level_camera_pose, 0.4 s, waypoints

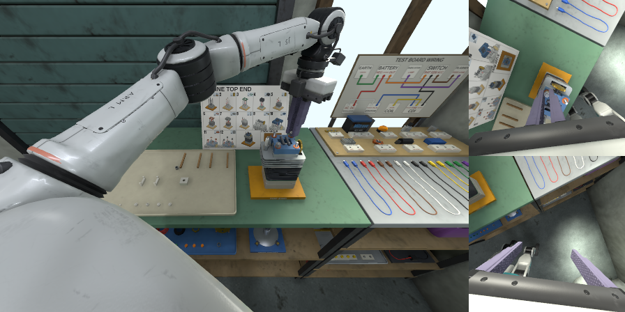R 438 208 25, 0 100 0, 83 0 -56, 128. L 188 276 429, 0 100 0, 54 0 -84, 12. Base. Head 34 42. Camera 506, 0 67 74, 100 0 0
R609552256500600500583500444128 L547569357500600500554500416012 B500500500 E500500

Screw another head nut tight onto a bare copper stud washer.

L547569357500600500472500404000
